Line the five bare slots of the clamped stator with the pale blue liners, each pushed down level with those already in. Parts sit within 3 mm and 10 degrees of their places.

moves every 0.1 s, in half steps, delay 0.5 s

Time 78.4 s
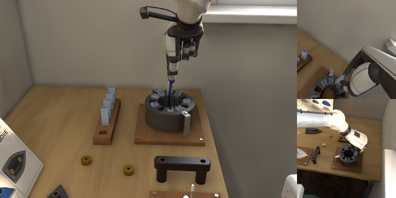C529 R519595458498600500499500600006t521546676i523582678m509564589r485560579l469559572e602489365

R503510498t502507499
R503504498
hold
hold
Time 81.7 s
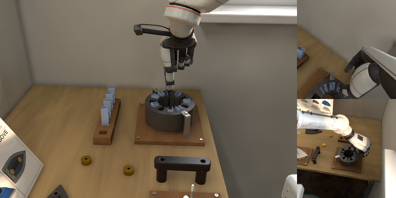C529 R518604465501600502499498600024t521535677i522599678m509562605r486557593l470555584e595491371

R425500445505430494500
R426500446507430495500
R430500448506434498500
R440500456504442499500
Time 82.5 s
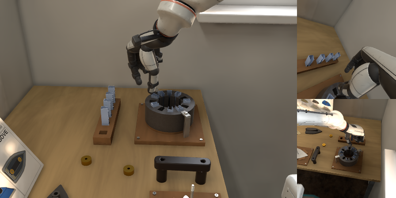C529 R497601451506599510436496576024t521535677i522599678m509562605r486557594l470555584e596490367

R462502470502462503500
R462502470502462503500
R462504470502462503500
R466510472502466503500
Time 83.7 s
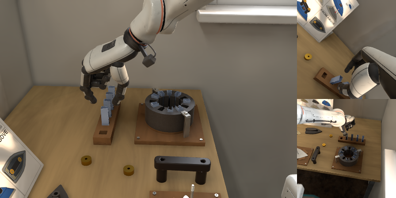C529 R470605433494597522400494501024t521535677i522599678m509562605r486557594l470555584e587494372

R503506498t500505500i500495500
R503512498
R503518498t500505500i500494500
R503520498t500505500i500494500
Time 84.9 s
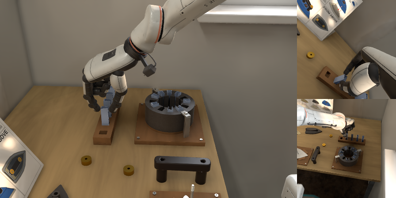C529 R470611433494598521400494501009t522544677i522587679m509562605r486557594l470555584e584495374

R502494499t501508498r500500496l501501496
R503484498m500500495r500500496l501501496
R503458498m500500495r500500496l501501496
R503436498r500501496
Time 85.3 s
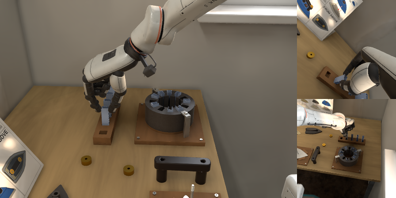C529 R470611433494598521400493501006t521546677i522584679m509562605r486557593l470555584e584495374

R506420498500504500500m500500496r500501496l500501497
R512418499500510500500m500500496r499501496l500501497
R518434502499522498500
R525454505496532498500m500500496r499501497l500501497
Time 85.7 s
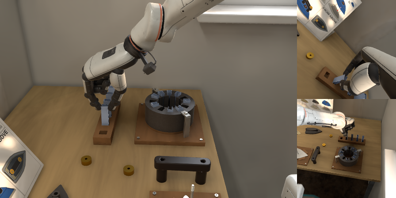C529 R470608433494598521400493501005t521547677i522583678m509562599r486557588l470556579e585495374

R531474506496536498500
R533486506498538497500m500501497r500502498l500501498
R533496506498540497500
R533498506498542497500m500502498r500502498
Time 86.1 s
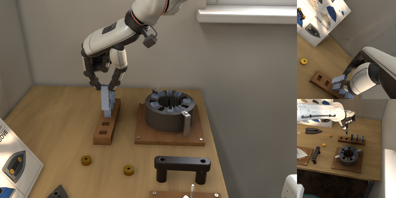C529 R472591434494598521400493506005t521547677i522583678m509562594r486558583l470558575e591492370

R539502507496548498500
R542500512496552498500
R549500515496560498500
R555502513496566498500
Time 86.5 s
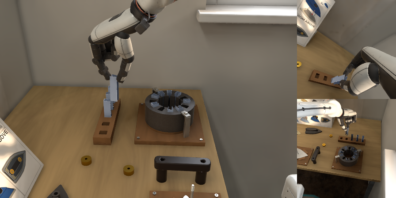C529 R478586435501598518406495534005t521547677i522583678m509563591r486559581l469559573e597490365

R561502514494572499500
R562502516494574499500
R565502516494576499500
R565504516494574499500
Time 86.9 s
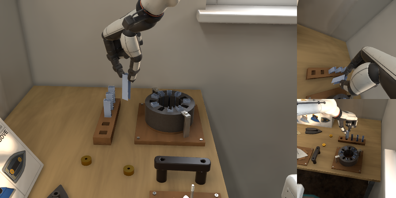C529 R487586438507599512425497566006t521547677i522583678m509565589r486561579l469559572e599489363

R566504515493574500500
R566504515494576502500
R569504516497576502500
R568504514497576502500
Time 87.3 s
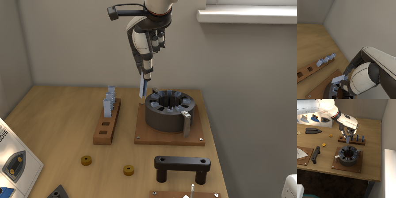C529 R500586441509600502472501596006t521547677i522583678m509565589r486561579l469559572e599489362

R567504512497574502500
R567504512497574502500
R557508509497562502500
R546512507498548501500
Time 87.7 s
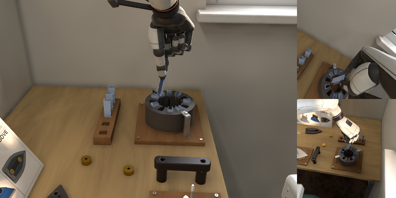C529 R514586445504600494529505596006t521547677i522583678m509565589r486561579l469559572e597490364

R531514503500532500500
R514514500499516498500
hold
R503504498
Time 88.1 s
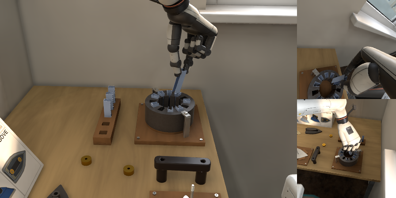C529 R528586448495600492575509566006t521547677i522583678m509565589r486561579l469559572e594491368

hold
hold
R502508496500498500500
R502516496503494501500
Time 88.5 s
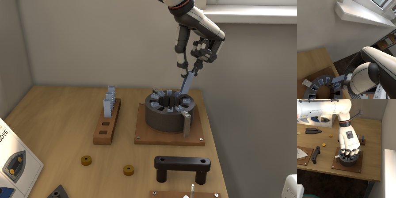C529 R532588449493600494586510549006t521547677i522583678m509565589r486561579l469559572e593492371

R502518496
R503514498
R504508499
R506504498
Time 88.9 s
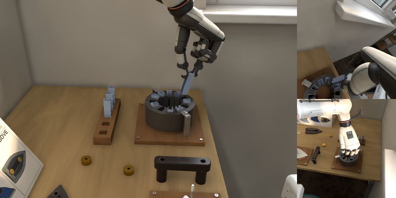C529 R533588449493600493586509550006t521547677i522583678m509565589r486561579l469559572e593492371

R509500496
R511500495
R505504497499500496500
R494506502495500489500
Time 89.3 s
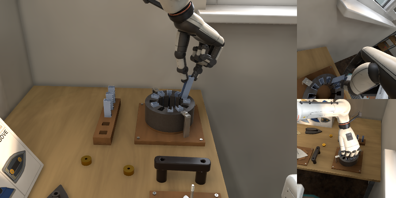C529 R533592449493600494585509552006t521547677i522583678m509565589r486561579l469559572e593492371

R481510508490500478500
R474516511488500472500
R477526509489500476500
R486532505493500486500
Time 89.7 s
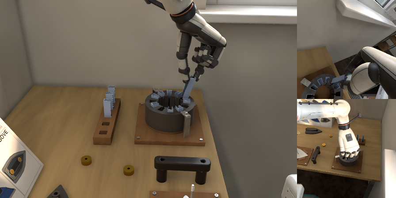C529 R534592449494600494585509552006t521547677i522583678m509565589r486561579l469559572e594491370

R496536501497500492500
R502538499
R503536498
R503530498
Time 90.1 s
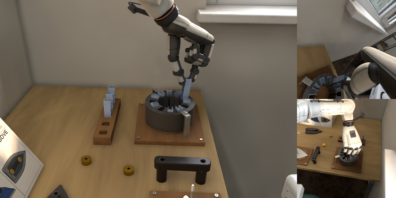C529 R531594450508599488586500551006t521547676i522583678m509565589r486561579l469559572e583497377

R502522499
R502512499
hold
hold
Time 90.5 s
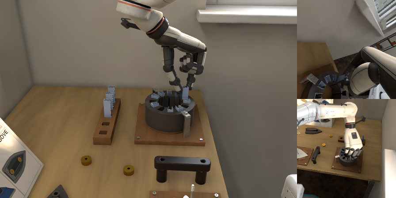C529 R529601451516598484586495551006t521547676i522583678m509565589r486561579l469559572e575502382

hold
R502500496t501504499i501497499
R501498494t499500500i500499500
Rt500499500i500501500
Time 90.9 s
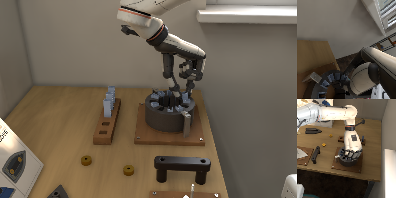C529 R529606451515598484586495551006t521547676i522583678m509565589r486561579l469559572e574503383

R502498499t500498500i500501500
R502496499t500498500i499502500
R503492498t500497500i499503500
R506484498t500492500i499510500m500497504r500500504l501498505
R511480502t500490500i499512500m500499505r500498505l500498504
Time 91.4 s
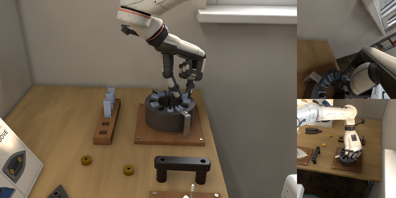C529 R529606451515598484586495551007t521546677i522584679m509564589r486561579l469559572e574503383

R520486508t500493500m500498510r500497510l501498508
R528494512m499501507
R530500516m499500504r500500505l501500503
R526502513m500500503r500500503l500500502
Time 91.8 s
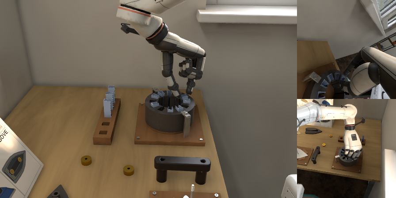C529 R529605451515598484586495551012t521543677i522587678m509564589r486561579l469559572e574503383

R517510507m500500503r500500503l500500502
R511518502m500500503l501499503
R506518498m500500503r500499502l501500502
R503510498m500500503l501499502
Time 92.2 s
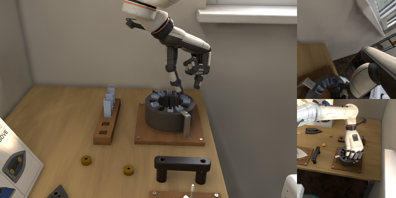C529 R532602453515598484586495551024t521535677i521598679m509562598r486558589l470556580e577501382

Rm500500503l500500501
Rt501500500
hold
hold
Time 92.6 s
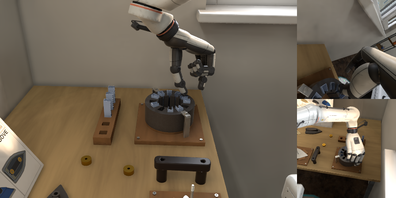C529 R536604455515598484586495551025t521534677i521599679m509562601r486558593l470556583e578501383

R502498496t502499500
R502492496
R499484496501496502500
R494478495501490502500t499500500
R478484493503474501500
R462492490504456502500
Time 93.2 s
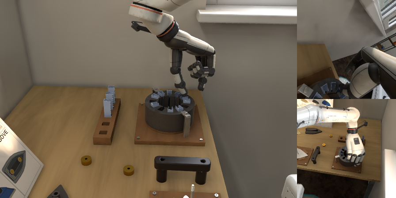C529 R536605455515598484586495551024t521535676i521599679m509561605r486557594l470556585e578501383

R451498485505440504500
R444498485505432504500
R438498484505428507500
R438500484506426508500
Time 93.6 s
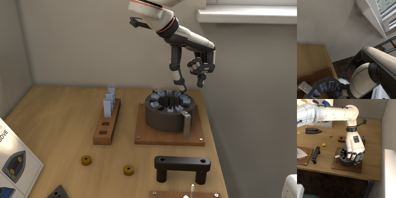C529 R534601455515598486582496557025t522534676i521599679m509561605r486557594l470556585e579500382

R440500483504426509500
R440498483501426509500
R438498484501424509500
R441498485501426512500
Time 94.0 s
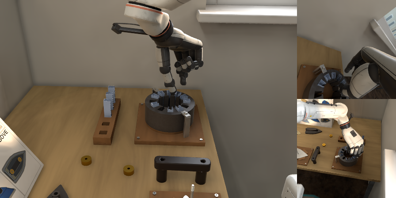C529 R522601453518598496548495588025t521534676i521599679m509561605r486557594l470556585e582496374

R442498487498428511500
R448498488498432511500
R455498492498442511500
R464498493498454508500
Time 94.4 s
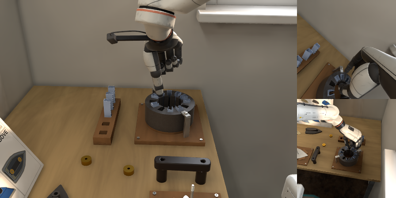C529 R510601451515599505500495600025t521534676i521599679m509561605r486557594l470556585e590492368

R469498494497460507500
R476498497497466507500
R477498499497470507500
R479498498499474506500
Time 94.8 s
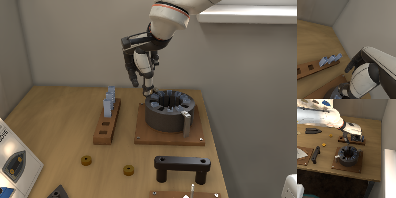C529 R496601448506599509447495585025t521534676i521599679m509561605r486557594l470556585e595490367

R479500495498474504500
R479500495498472504500
R476500497498470504500
R473500497495466503500
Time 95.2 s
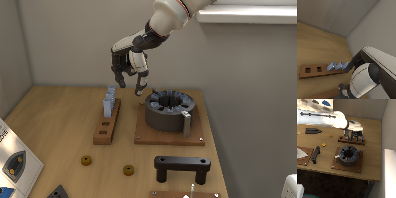C529 R487601447500600508422495562025t521534676i521599679m509561605r486557594l470556585e594491369

R471502496495462503500
R465504495495458503500
R467510494495460503500
R473518497495466503500
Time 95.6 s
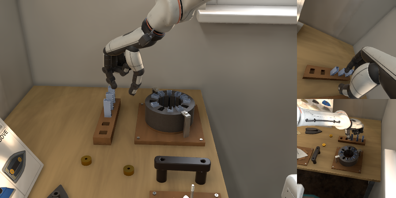C529 R482601446497600507410494544025t521534676i521599679m509561605r486557594l470556585e592492372

R483522497495476503500
R493516497
R501508497499498503500
hold
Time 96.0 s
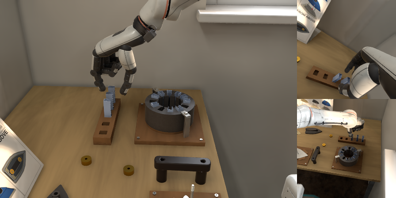C529 R474601445495600503401494516025t521534676i521599679m509561605r486557594l470556585e586496379

hold
hold
R502506499t500505500i500493499
R502514499
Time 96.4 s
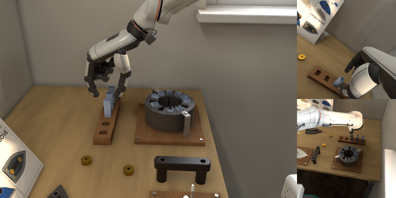C529 R470605445493600500400493501025t521534676i521599679m509561605r486557594l470556585e581500385

R503518498500502500500i500494500
R503520498t500504500i500496500
R503518498i500495500
R503516498t500504500i501494500
Rt500504500i501495500
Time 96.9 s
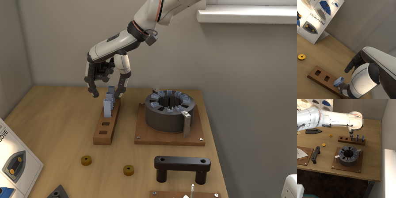C529 R470606445493600500400493501023t521535676i521597678m509561605r486557594l470556585e581500385

Rt500504500i501495500
Rt500504500i500495500
Rt500504500i500495500
Rt500501499i500498499
